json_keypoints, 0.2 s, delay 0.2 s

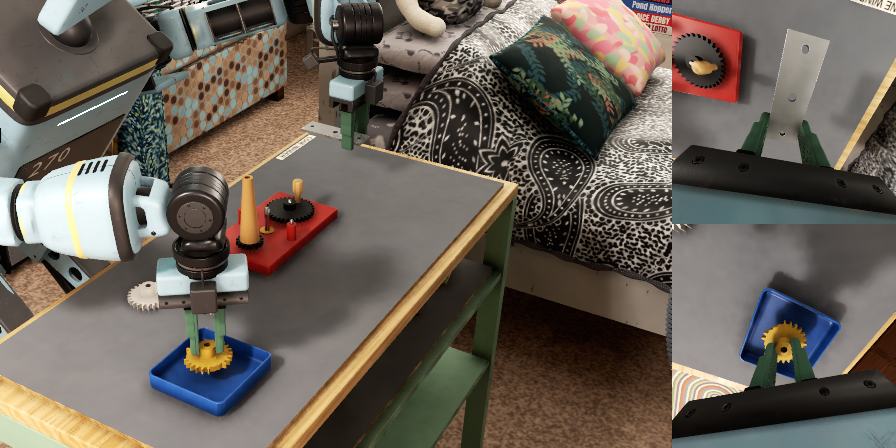R 640 -305 864, 0 0 -100, 79 61 0, 20. L 561 247 921, -1 0 -100, 1 100 0, 39. Base. Camera 1229 -1043 1592, -41 76 -50, 87 49 2
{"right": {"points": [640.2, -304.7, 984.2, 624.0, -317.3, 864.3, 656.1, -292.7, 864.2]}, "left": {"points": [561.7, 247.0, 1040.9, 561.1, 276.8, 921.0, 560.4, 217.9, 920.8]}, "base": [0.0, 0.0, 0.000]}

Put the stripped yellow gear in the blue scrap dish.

{"right": {"points": [639.9, -305.3, 959.4, 632.0, -311.6, 839.5, 647.9, -299.5, 839.4]}, "left": {"points": [561.6, 247.2, 1041.2, 560.9, 272.1, 921.2, 560.3, 222.8, 921.1]}, "base": [0.1, 0.0, 0.000]}
